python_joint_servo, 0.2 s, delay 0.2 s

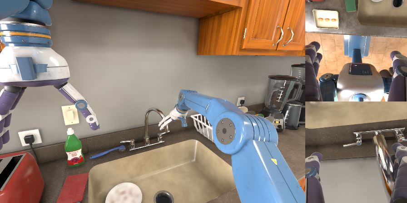R joints 132 20 46 -6 -51 -104, 772 -427 397, 54 -3 -84, 5 100 0, 126, tips 0 -75 146, 12 74 147, -12 75 146. L joints 170 -19 53 21 -114 103, 450 46 636, 0 0 -100, 1 -100 0, 126, tips 0 75 145, 12 -74 147, -12 -74 147. Torso joints 684. Camera 164 -37 771, 87 -38 -31, -40 -92 1
right.servo_j([2.312, 0.354, 0.810, -0.104, -0.898, -1.811])
right.gripper.move(0.126)
right.move_thumb(0.000, -0.075, 0.146)
right.move_index(0.012, 0.074, 0.147)
right.move_middle(-0.012, 0.075, 0.146)
left.servo_j([2.966, -0.339, 0.927, 0.367, -1.983, 1.798])
left.gripper.move(0.126)
left.move_thumb(0.000, 0.075, 0.145)
left.move_index(0.012, -0.074, 0.147)
left.move_middle(-0.012, -0.074, 0.147)
torso.move(0.684)

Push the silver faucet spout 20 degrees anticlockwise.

right.servo_j([2.290, 0.359, 0.770, -0.096, -0.921, -1.818])
right.move_middle(-0.012, 0.072, 0.147)
left.servo_j([2.964, -0.340, 0.924, 0.368, -1.985, 1.798])
